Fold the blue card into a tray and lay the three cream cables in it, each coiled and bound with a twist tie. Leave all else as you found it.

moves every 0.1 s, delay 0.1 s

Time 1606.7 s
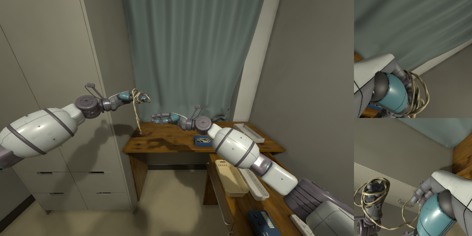C522 R472563395406493467466516593070t521513653i530603654m506604655e607599310 L457537404600500491491500400000t521449653i530436655m506445651e350572285 E500523

R498499500
R499499500
hold
hold
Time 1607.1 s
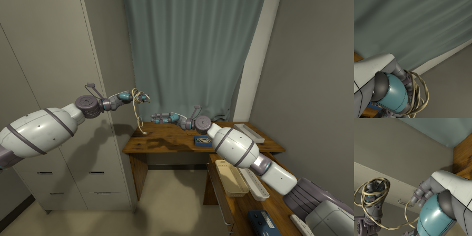C522 R471563395406493467466516593070t521513653i530603654m506604655e608599310 L457536404600500491491500400000t521448653i530435656m506445651e351572285 E500523

hold
hold
hold
hold
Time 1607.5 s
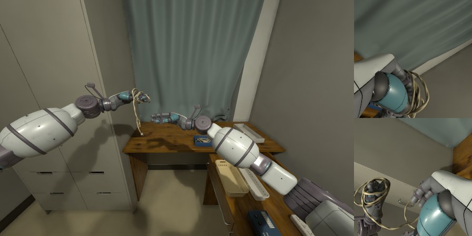C522 R471562395406493467466516593070t521513653i530603654m506604655e607599310 L457536404600500491491500400000t521448653i530435656m506445651e350572285 E500523

hold
hold
hold
hold
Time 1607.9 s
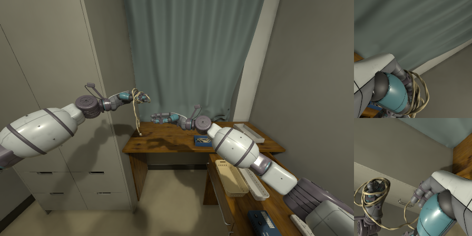C522 R471562395406493467466516593070t521513653i530603654m506604655e607599310 L457536404600500491491500400000t521448653i530435656m506445651e350572285 E500523

hold
hold
hold
hold
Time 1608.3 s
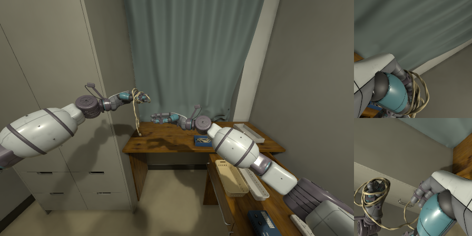C522 R471562395406493467466516593070t521513653i530603654m506604655e607599310 L457536404600500491491500400000t521448653i530435656m506445651e350572285 E500523

hold
R498499498t500503500i500499500
R486495484503503500500t500506500i500496500m500496500
R472490470506506499500t500506500i500495500m500495500
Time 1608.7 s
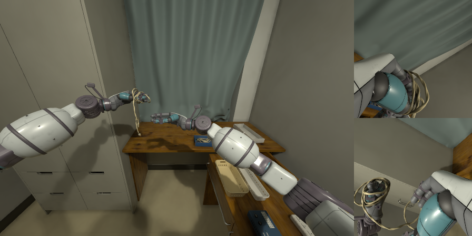C522 R471562395406493467466516593070t521513653i530603654m506604655e607599310 L457536404600500491491500400000t521448653i530435656m506445651e350572285 E500523

R464488468506506499500i500495500m500495500e512461510
R462489475505504499500t501500500i500499500m500499500e503455516 L499499499
R458492487t501506500i500496500m500498500e486467520
R452493497501501499500t500501500i500498500m500498500e468488522
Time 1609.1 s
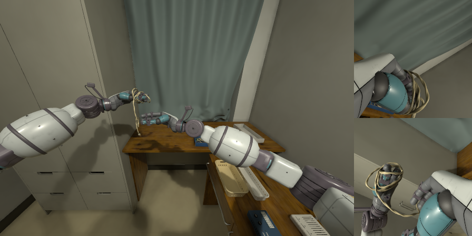C522 R460559386404496473473510596059t521519653i530598654m506599655e611586314 L457536404600500491491500400000t521448653i530435656m506445651e350572286 E500523

R462495503t500505500i500496500m500497500e469501516
R482498503t499498500i500501500e485503507
Ri500501500e497502501
Rt500499500i500499500m500499500
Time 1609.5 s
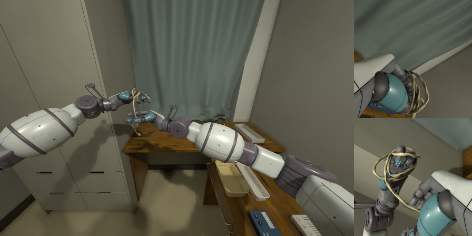C522 R443556384403497474474508596053t522522653i530595654m506596655e602583320 L457537404600500491491500400000t521448653i530435656m506445651e351572285 E500523

Rt500504500i500495500m500496500
Rt500505500m500495500
Rt500505500i500495500m500495500
Rt500504500i500496500m500495500
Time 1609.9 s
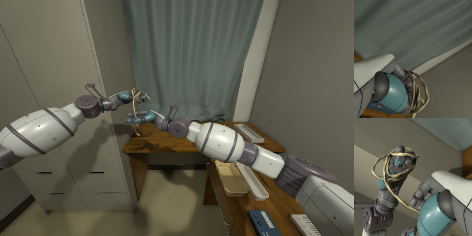C522 R444556384403497475474508596049t521523653i530592654m506593655e601583321 L457536404600500491491500400000t521448653i530435656m506445651e350572285 E500523

Rt500504500i500496500m500495500
Rt500504500i500496500m500495500
Rt500504500i500496500m500495500
Rt500504500i500496500m500495500
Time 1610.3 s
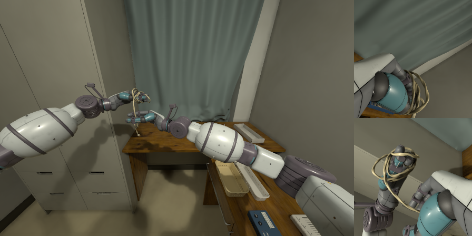C522 R444556384403497474474508596039t522528653i530587654m506587655e601583320 L457536404600500491491500400000t521448653i530435656m506445651e350572285 E500523

R500500500t500504500i500496500m500495500
Rt500505500i500496500m500495500
Rt500505500i500496500m500495500
Rt500505500i500496500m500495500
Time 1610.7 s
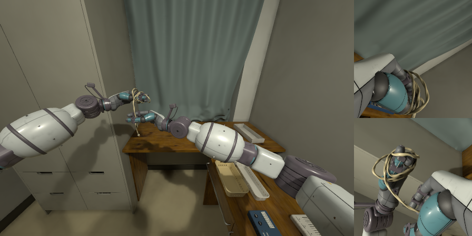C522 R444556384403497475474508596029t522532653i530582654m506581655e601583320 L457536404600500491491500400000t521448653i530435656m506445651e350572285 E500523

Rt500505500i500496500m500495500
Rt499505500i500496500m500495500
Rt499505500i500496500m500495500
Rt500505500i500495500m500494500
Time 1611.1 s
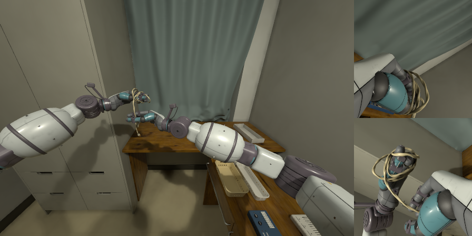C522 R444556384403497475474508596017t522538653i530577654m506575655e601583320 L457536404600500491491500400000t521448653i530435656m506445651e350572285 E500523

Rt500505500i500495500m500494500
Rt500505500i500495500m500494500
Rt500505500i500495500m500495500
Rt500505500i500495500
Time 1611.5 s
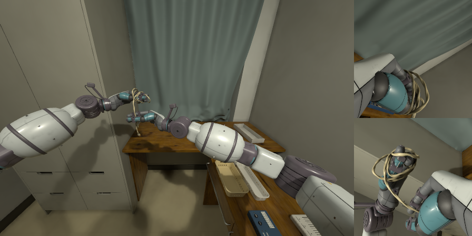C522 R444556384403497475474508596007t521544653i530572655m506569655e601583320 L457536404600500491491500400000t521448653i530435656m506445651e350572285 E500523

Rt500505500i500495500
Rt500502499i500499499m500499499
Rt500507497i500495498m500497498
Rt501515495i500491497m500495498
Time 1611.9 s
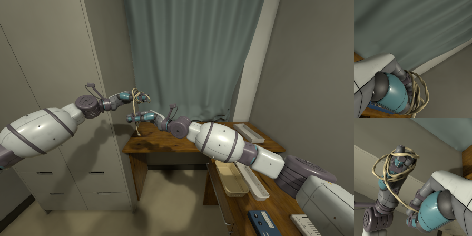C522 R444556384403497475474508596000t522549653i530567655m506564655e601583320 L457536404600500491491500400000t521448653i530435656m506445651e350572285 E500523

Rt502521492i499486495m500494497
Rt502515495i499490496m500496498
Rt501506498i500494498m500499500
Rt501499500i501499500m500502501
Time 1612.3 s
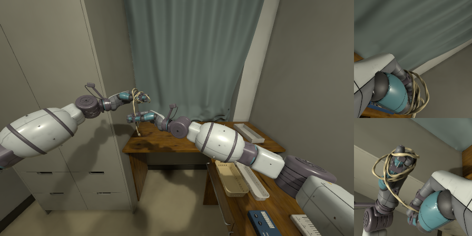C522 R444556384403497475474508596000t521553652i529566654m505561653e601583320 L457536404600500491491500400000t521448653i530435656m506445651e350572285 E500523

Ri501500500
hold
hold
hold
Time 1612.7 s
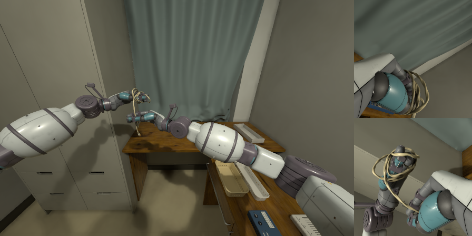C522 R444556384403497475474508596000t521551652i530567655m505563654e601583320 L457536404600500491491500400000t521448653i530435656m506445651e350572285 E500523

hold
Ri500498500
hold
Rt501502500i499497499
Ri499498499
hold
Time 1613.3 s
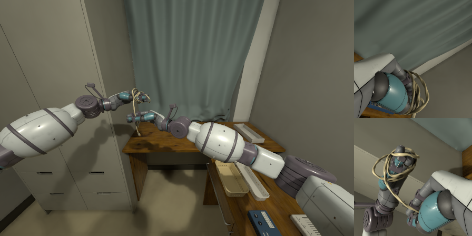C522 R444556384403497475474508596000t521551652i530566655m505563654e601583320 L457536404600500491491500400000t521448653i530435656m506445651e350572285 E500523

hold
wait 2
R501500500
hold
hold
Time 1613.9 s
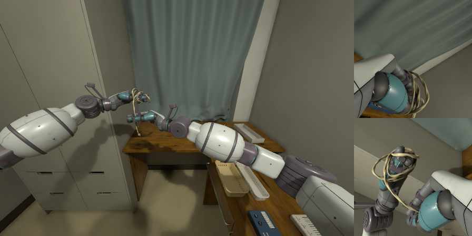C522 R444556384403497475474508596000t521551653i530566655m505563654e601583320 L457536404600500491491500400000t521448653i530435656m506445651e350572285 E500523

hold
R498505513489500501500
R496510526478500502500
R494511533474500502500t501505498i500496498m501496499e484495508
